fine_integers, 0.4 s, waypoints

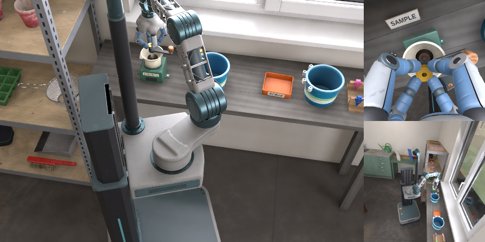R 67 512 181, 0 0 -100, 12 -99 0, 22, tips 0 -21 156, 21 0 156, 0 21 156, -21 0 156. Base. Camera -66 -921 1494, 11 61 -79, 98 -19 -1
6676,51206,18052,-31341,-1824,48,2246,0,-2085,15554,2072,0,15612,0,2061,15622,-2068,0,15590,0,0,0

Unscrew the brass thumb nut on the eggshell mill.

6675,51226,18134,-31326,2030,42,2766,0,-2429,15566,2413,0,15626,0,2408,15639,-2423,0,15599,25,0,-1
